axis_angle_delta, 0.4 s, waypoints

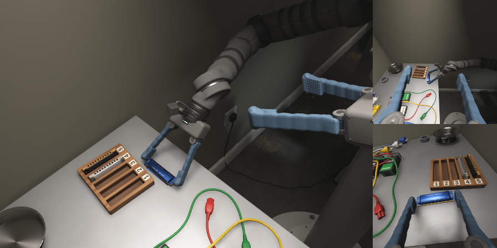R 612 -14 19, 56 52 -64, 68 -73 0, 107. L 404 144 415, 60 -67 -44, -78 -61 -13, 124. Camera 581 521 805, -4 -66 -75, -100 7 -1

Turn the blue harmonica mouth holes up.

right position: -0.1 0.0 0.6; rotation: 0.47 0.61 -0.64 2.4; gripper: 9.0
